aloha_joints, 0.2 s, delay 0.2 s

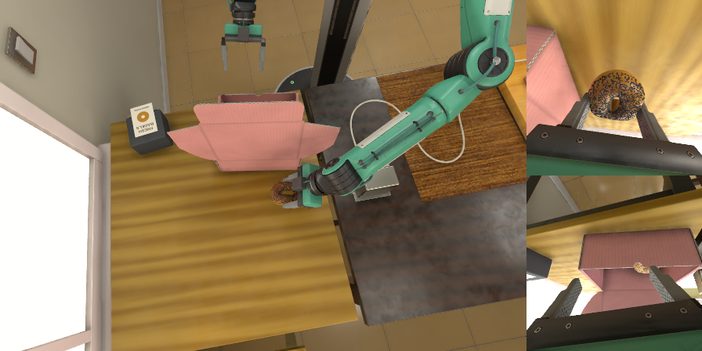R joints -8 36 -24 135 12 -68 15, 447 -200 1030, 65 21 -73, -43 89 -13, 103. L joints 63 21 -82 54 98 -47 -49, 764 83 967, 21 -55 -81, 93 37 -1, 66. Torso joints 855. Base. Camera 972 141 1782, -27 -17 -95, -40 91 -5
[1.099, 0.372, -1.423, 0.940, 1.715, -0.813, -0.856, 0.60, -0.145, 0.634, -0.423, 2.357, 0.201, -1.195, 0.263, 0.94, 0.855, 0.000, 0.000, 0.000]

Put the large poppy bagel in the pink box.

[1.118, 0.617, -1.476, 1.265, 1.629, -0.789, -0.596, 0.60, -0.148, 0.635, -0.423, 2.356, 0.199, -1.191, 0.264, 0.94, 0.857, 0.000, 0.000, 0.000]
